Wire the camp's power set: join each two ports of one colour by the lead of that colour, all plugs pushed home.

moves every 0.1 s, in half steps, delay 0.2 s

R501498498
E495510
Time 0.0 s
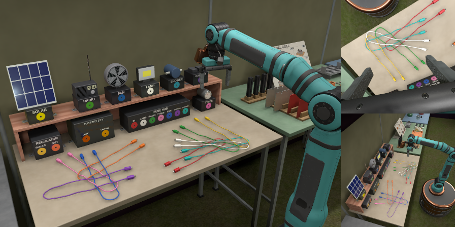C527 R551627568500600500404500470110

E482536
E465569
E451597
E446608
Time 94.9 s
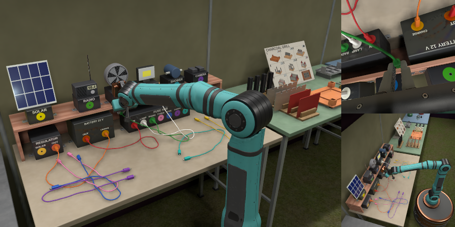C527 R435661576465568564412501452012

R397466459499492502500
R403470484499494502500
R416476509499496502500
R438484526
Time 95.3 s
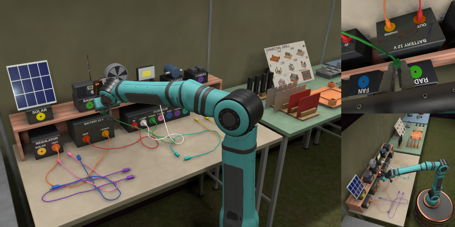C527 R419657570463569562414501449012

R460492532
R482494522502498501500
hold
hold
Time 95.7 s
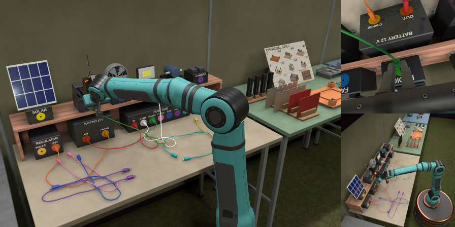C527 R410655575462569562415500447012

hold
hold
hold
hold
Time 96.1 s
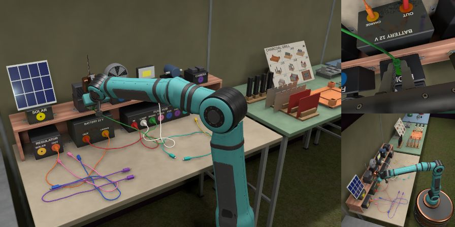C527 R410655575462568562415500447012

hold
hold
hold
hold
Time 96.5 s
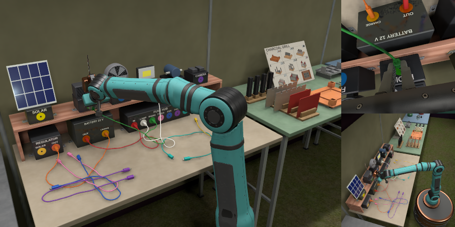C527 R410655575462568562415500447012

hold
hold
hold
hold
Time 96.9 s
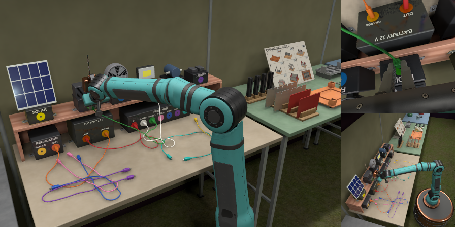C527 R410655575462568562415500447012

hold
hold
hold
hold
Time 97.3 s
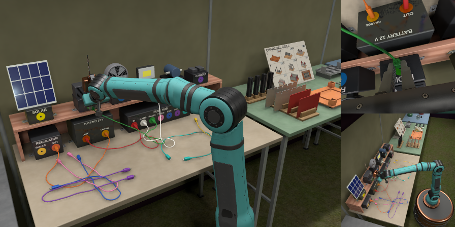C527 R410655575462568562415500447012

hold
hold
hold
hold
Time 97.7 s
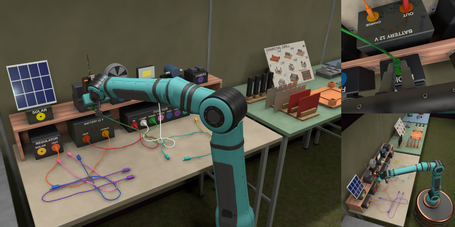C527 R410655575462568562415500447012

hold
R497496508
R492496516499500502500
R489498521
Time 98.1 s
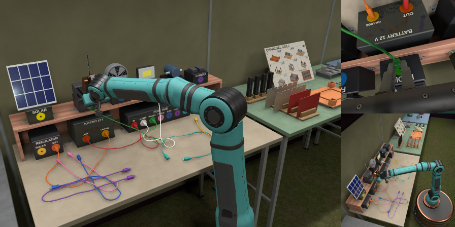C527 R410655575462568562415500447012

R489498521
R489496521
R489496521502500501500
R487500525505500503500
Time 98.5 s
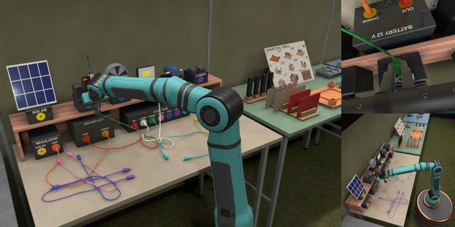C527 R407655579461569561415500447012

R483502527507500504500
R485504524507500504500
R485502524507500504500
hold
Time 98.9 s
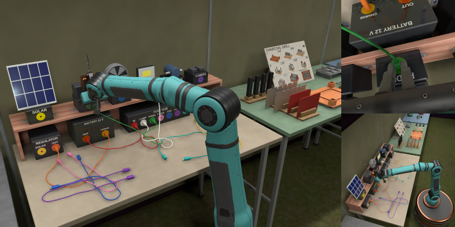C527 R406655580461568562415500447012

R486502522
R492500514504500505500
R497500505501500503500
R502498501
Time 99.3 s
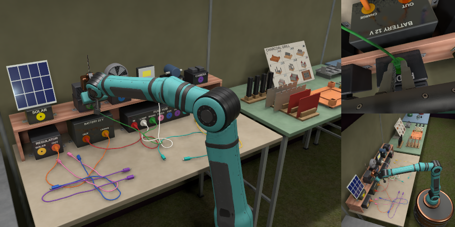C527 R406655580461568562415500447012

R504498498500502500500
hold
hold
hold
